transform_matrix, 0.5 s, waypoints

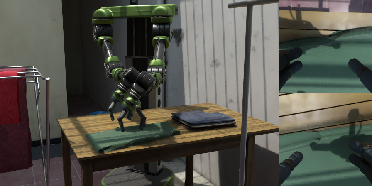R 589 174 881, 0 0 -100, -66 75 0, 72, tips 0 -45 145, 12 44 147, -12 44 147. L 746 315 881, 0 0 -100, 67 -74 0, 72, tips 0 45 146, 12 -44 146, -12 -44 147. Base. Camera 2090 966 1328, -90 -41 -18, -41 91 -1
right matrix: -0.747 -0.664 -0.003 0.589 -0.664 0.747 -0.001 0.174 0.003 0.001 -1.000 0.881; gripper: 0.072; thumb: 0.000 -0.045 0.145; index: 0.012 0.044 0.147; middle: -0.012 0.044 0.147
left matrix: 0.742 0.670 -0.001 0.746 0.670 -0.742 0.001 0.315 0.000 -0.001 -1.000 0.881; gripper: 0.072; thumb: 0.000 0.045 0.146; index: 0.012 -0.044 0.146; middle: -0.012 -0.044 0.147
base: 0.000 0.000 0.000

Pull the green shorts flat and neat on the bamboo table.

right matrix: -0.749 -0.662 0.001 0.596 -0.662 0.749 0.002 0.181 -0.002 0.001 -1.000 0.841; gripper: 0.073; thumb: 0.000 -0.046 0.145; middle: -0.012 0.045 0.147
left matrix: 0.747 0.664 -0.003 0.741 0.664 -0.747 0.003 0.311 0.000 -0.004 -1.000 0.841; gripper: 0.073; thumb: 0.000 0.046 0.146; middle: -0.012 -0.045 0.147
